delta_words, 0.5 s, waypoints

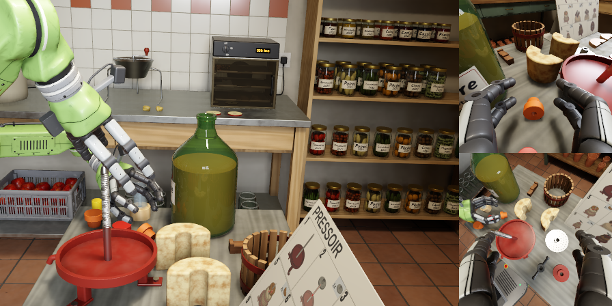R -174 253 695, 34 85 40, 67 8 -74, 126, tips 18 -74 147, 18 74 147, -18 74 147, -18 -74 147. L -181 470 987, 71 50 -49, -57 0 -82, 66, tips 18 41 147, 18 -41 147, -18 -41 147, -18 41 147. Camera 564, 2 31 95, 100 -5 0

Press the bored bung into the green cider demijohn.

R right 0 L right 2 down 29 away 1 ccw 2 close 1i500500500m500500500r500500500
